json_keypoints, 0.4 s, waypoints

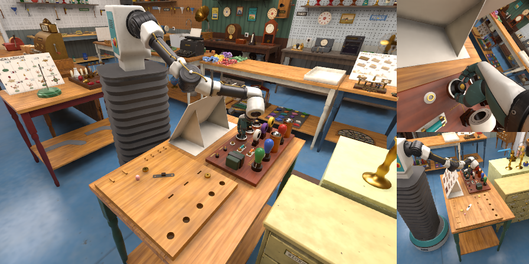R 359 -548 38, 0 0 -100, 51 86 0, 37, tips 16 20 124, 24 72 125, 6 72 125, -10 42 58, -22 41 52. Base. Camera -333 -1210 597, 46 72 -51, 85 -53 1
{"arm": {"points": [359.2, -548.5, 158.3, 344.3, -573.0, 38.3, 373.5, -523.8, 38.3], "thumb": [15.6, 19.7, 124.1], "index": [24.2, 71.8, 125.3], "middle": [6.1, 72.1, 124.5], "ring": [-10.2, 41.9, 57.6], "little": [-22.0, 40.7, 52.1]}, "base": [0.0, 0.0, 0.000]}

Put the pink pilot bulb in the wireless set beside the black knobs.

{"arm": {"points": [365.5, -528.7, 198.3, 348.5, -554.1, 78.3, 381.8, -503.5, 78.2], "thumb": [15.7, 17.7, 124.1], "index": [24.2, 75.7, 125.2], "middle": [6.1, 74.5, 124.9], "ring": [-10.2, 41.5, 63.4], "little": [-21.6, 39.7, 57.2]}, "base": [0.2, 0.2, 0.001]}
